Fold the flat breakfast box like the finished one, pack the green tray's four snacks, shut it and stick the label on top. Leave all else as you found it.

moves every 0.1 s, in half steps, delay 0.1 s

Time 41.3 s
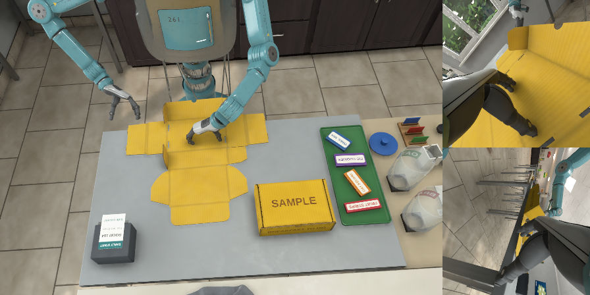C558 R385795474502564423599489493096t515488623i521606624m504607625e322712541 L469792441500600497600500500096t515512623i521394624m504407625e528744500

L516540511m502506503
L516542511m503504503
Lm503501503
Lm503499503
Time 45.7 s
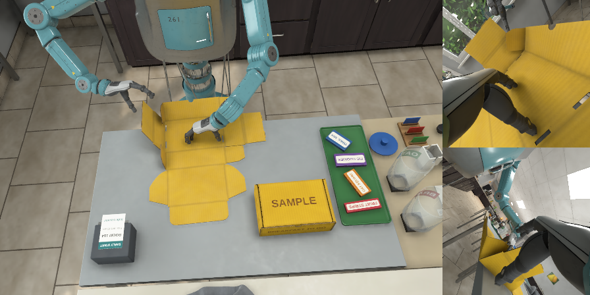C558 R409767473565571472575434507096t515488623i522605625m504606625e324705524 L469792441498600498600502499096t515509624i521402626m504393625e528744500

R582472493542520510500 L522530507505498484500i500507502
R606480490542536508500 L524512509505496486500t501497501
R613482486540544508500 L533490515502488492500t501498500i500506501
R613484484538546510500 L547464528500472504500t500503499
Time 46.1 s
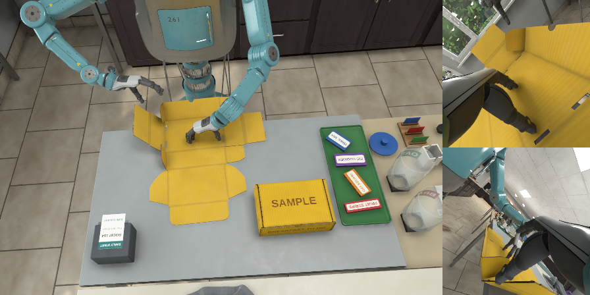C558 R422762473558580485578440482096t515490624i521604624m504604625e325705520 L470792442499600499600501500088t516506625i521407627m504399626e529744501

R603488472533544517500e558502398 L556438540497458516500t499506499i500489498m500502501
R586502447527536533500 L566426549495452526500i500486497m500486499e586530598
R567518425522528547500 L570436555493452530500t499504499i500488497m500482498
R556528410520524555500 L571460565491454532500m499483497
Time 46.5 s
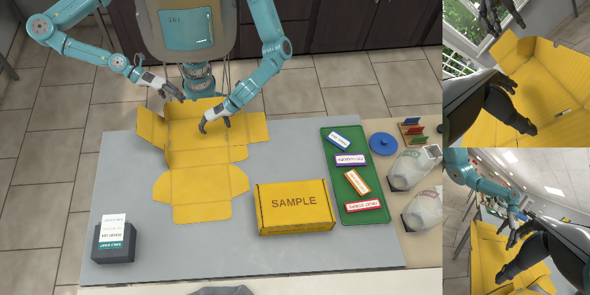C558 R443760467543590490574459447096t515490624i521604624m504604625e337704499 L481781449490599495596511525090t515510623i521399626m505411628e544749515

R547534414516522555500 L571484577487458531500t500501500
R537542433510516542500 L571502585483462531500m500495499
R524556459507510526500 L567514589481464531500m500498500e531490687
R509572480504504512500 L559522584477464533500
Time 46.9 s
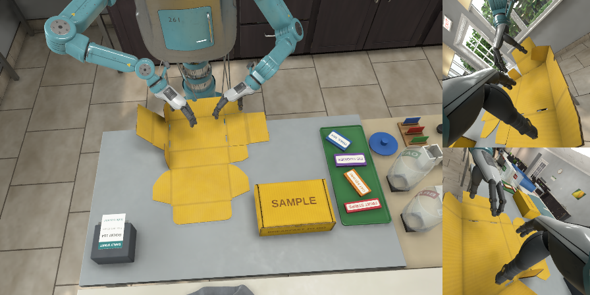C558 R452769449505600498573495432096t515490624i521604624m504604625e368692476 L496776466469592478577538551096t515513623i521394624m504394625e559751556

R502580494 L541524568475466533500
R500582500e514560503 L513528535473470531500
R500576500e512554504 L482528503475476525500
R500562500 L457522484483486515500
